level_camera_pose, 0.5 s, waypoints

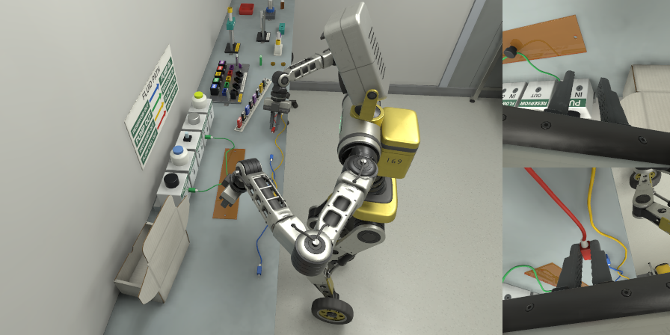R 74 980 1178, -14 91 -40, 95 0 -31, 13. L -101 888 701, -36 91 22, -51 0 -86, 32. Base. Camera 1047, -2 72 69, 100 3 0
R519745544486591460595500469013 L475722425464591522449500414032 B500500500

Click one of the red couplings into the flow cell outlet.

R501739508466590474560500420000
